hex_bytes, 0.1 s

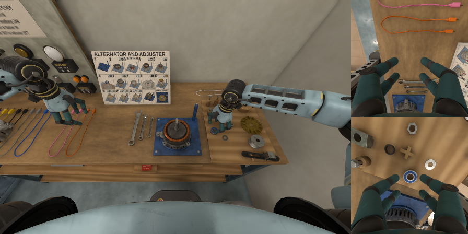R 205 517 318, 0 100 0, 39 0 -92, 40, tips 19 -28 131, 19 28 131, -19 28 131, -19 -28 131. L -415 420 300, 0 100 0, -1 0 100, 44, tips 19 30 131, 19 -30 131, -19 -30 131, -19 30 131. Base. Head 0 54. Camera 578, 0 81 58, 100 0 0

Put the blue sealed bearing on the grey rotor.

7FF801821800800800A3E8008008008008008008008008008008008008008008008008008009C2800800800800800800800800800800800800800800800800800
